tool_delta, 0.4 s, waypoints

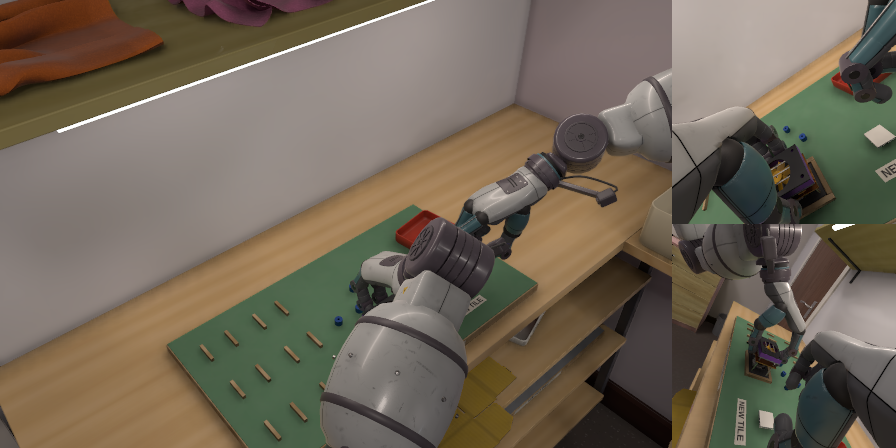R 205 701 763, -32 94 -11, -89 -34 -31, 21, tips 24 29 133, 25 87 135, 8 54 93. L 65 731 660, 0 100 1, 63 1 -78, 49, tips 22 -24 153, 33 -93 155, 9 -94 154. Base. Camera 799, -2 63 78, 100 3 0

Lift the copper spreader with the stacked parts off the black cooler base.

R500499500500500500499t500500500i500500500m500501499 L500500486500500500485t501488498i499508499m501505499 B500500500
